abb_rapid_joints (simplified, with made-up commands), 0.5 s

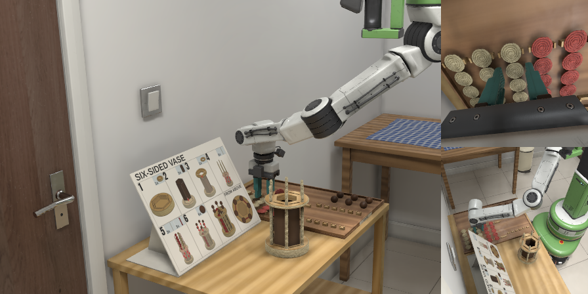R joints -45 57 95 66 -61 -74 -111, 840 22 32, 0 0 -100, -99 11 0, 38. Torso joints 547. Base. Camera 29 1780 774, 47 -84 -28, -88 -48 -3
MoveAbsJ [-44.7,57.5,94.7,66.4,-60.8,-73.7,-111.1], v10, fine, tool0;
g_MoveTo 37.5;
Set_torso [546.6];
Set_base [0.0,0.0,0.0];

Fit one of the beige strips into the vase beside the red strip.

MoveAbsJ [-44.4,56.8,94.6,65.3,-60.5,-73.0,-110.6], v20, fine, tool0;
g_MoveTo 34.5;
Set_base [0.0,0.2,0.0];
